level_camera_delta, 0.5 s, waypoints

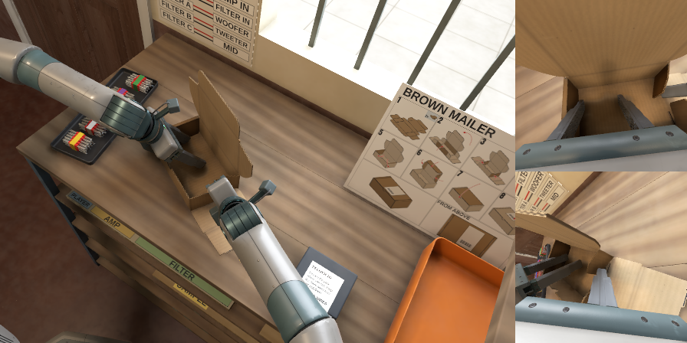R -5 862 507, -18 71 69, 55 65 -53, 0. L -86 869 630, 49 82 30, 52 0 -85, 79. Base. Camera 888, 8 83 55, 100 -10 0

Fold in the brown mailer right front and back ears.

R506492537499500500501 L501511503499500501501 B500500500
